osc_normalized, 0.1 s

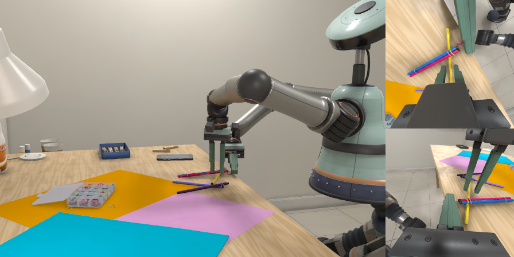R 378 203 20, -45 82 -35, 88 47 -2, 0. L 413 262 32, 0 0 -100, -96 -27 0, 19. Camera -229 1531 417, 49 -85 -17, -87 -50 0

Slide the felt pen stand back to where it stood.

[0.000, 0.000, 0.000, 0.000, 0.000, 0.000, 1.00, 0.001, -0.002, -0.022, 0.000, 0.000, 0.000, 0.53]
